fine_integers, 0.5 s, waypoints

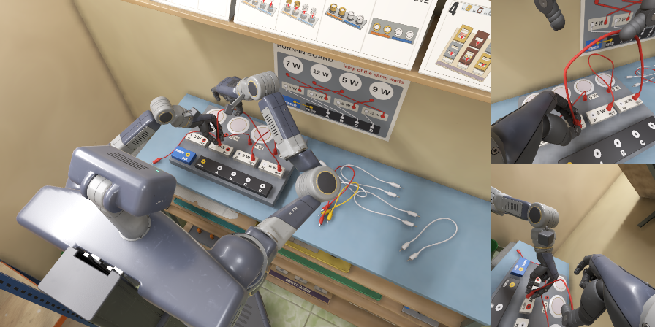R 540 97 292, 5 21 -98, 25 94 22, 41, tips 14 8 117, 15 85 118, 7 44 74, -10 40 66, -21 39 59. L 503 140 134, -16 -49 -86, -99 3 16, 4, tips 14 -37 124, 25 -57 126, 6 -54 125, -10 -43 56, -22 -42 51. Base. Camera -112 -419 1202, 44 33 -83, 47 -88 -9
54027,9734,29224,4057,30697,3354,4116,1413,821,11741,1524,8498,11801,653,4376,7413,-980,4002,6609,-2138,3936,5924,50256,14037,13377,18766,-18573,3339,372,1446,-3697,12433,2462,-5729,12591,602,-5410,12458,-1038,-4326,5558,-2192,-4164,5062,0,0,0

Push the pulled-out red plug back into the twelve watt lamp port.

53853,9104,29993,4005,30720,3328,4115,1563,840,11658,1522,8557,11855,655,4370,7368,-982,4008,6630,-2134,3860,5983,50268,14016,13346,18771,-18568,3333,0,1746,-4997,12033,2262,-4828,12292,643,-5061,12339,-1059,-4359,5541,-2147,-4162,5055,2,2,3
